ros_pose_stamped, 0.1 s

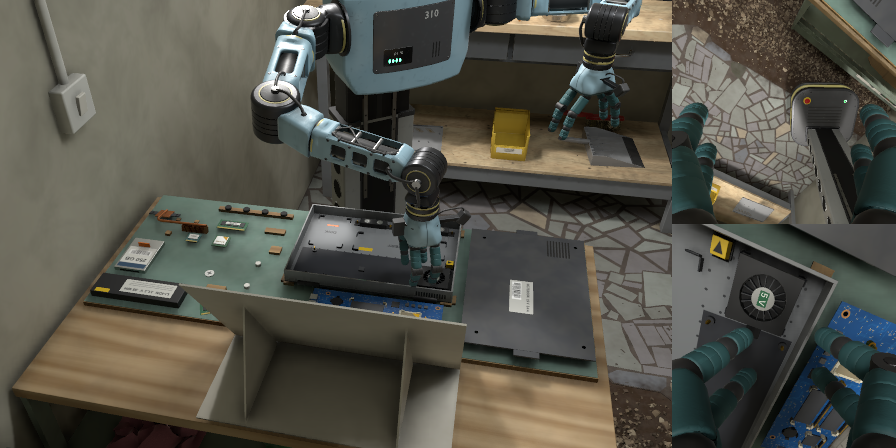R 551 -187 77, 0 0 -100, 98 -20 0, 46, tips 19 -31 131, 19 31 131, -19 31 131, -19 -31 131. L 415 269 219, 0 0 -100, 0 -100 0, 112, tips 19 66 131, 19 -66 131, -19 -66 131, -19 66 131. Base. Camera 1407 -665 925, -75 27 -60, 36 93 -3
right_pose: {position: {x: 0.5514, y: -0.1874, z: 0.0767}, orientation: {x: -0.776, y: -0.631, z: 0.001, w: 0.001}}
right_gripper: {position: 0.0462}
right_thumb: {thumb_x: 0.0186, thumb_y: -0.0311, thumb_z: 0.1314}
right_index: {index_x: 0.0186, index_y: 0.0312, index_z: 0.1309}
right_middle: {middle_x: -0.0186, middle_y: 0.0313, middle_z: 0.1309}
right_ring: {ring_x: -0.0186, ring_y: -0.0314, ring_z: 0.1308}
left_pose: {position: {x: 0.4148, y: 0.2691, z: 0.2187}, orientation: {x: -1.000, y: 0.000, z: 0.000, w: 0.001}}
left_gripper: {position: 0.1117}
left_thumb: {thumb_x: 0.0186, thumb_y: 0.0661, thumb_z: 0.1310}
left_index: {index_x: 0.0186, index_y: -0.0661, index_z: 0.1311}
left_middle: {middle_x: -0.0186, middle_y: -0.0661, middle_z: 0.1311}
left_ring: {ring_x: -0.0186, ring_y: 0.0661, ring_z: 0.1310}
base: {forward: 0.0000, left: 0.0000, turn_left: 0.000}

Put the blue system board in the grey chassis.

right_pose: {position: {x: 0.5585, y: -0.2196, z: 0.0749}, orientation: {x: -0.674, y: -0.739, z: 0.001, w: 0.001}}
right_gripper: {position: 0.0463}
right_thumb: {thumb_x: 0.0187, thumb_y: -0.0309, thumb_z: 0.1313}
right_index: {index_x: 0.0186, index_y: 0.0317, index_z: 0.1309}
right_middle: {middle_x: -0.0186, middle_y: 0.0317, middle_z: 0.1310}
right_ring: {ring_x: -0.0186, ring_y: -0.0320, ring_z: 0.1310}
left_pose: {position: {x: 0.4148, y: 0.2691, z: 0.2187}, orientation: {x: -1.000, y: 0.000, z: -0.001, w: 0.001}}
